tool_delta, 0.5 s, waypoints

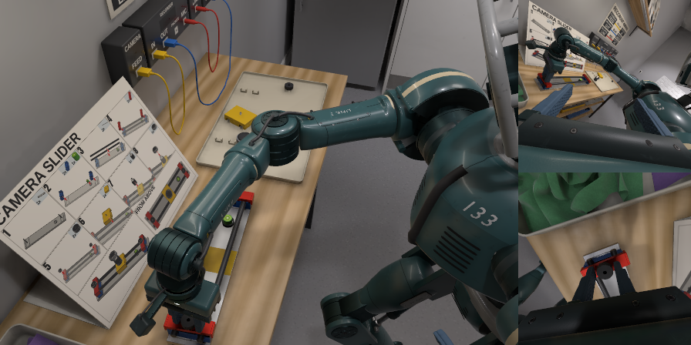R -120 730 354, -2 100 1, -94 -2 34, 33. L 150 485 177, -33 13 94, 84 -42 35, 110. Base. Camera 792, 0 71 70, 100 0 0

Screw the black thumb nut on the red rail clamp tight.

R500500499499500373500 L500500500 B500500500
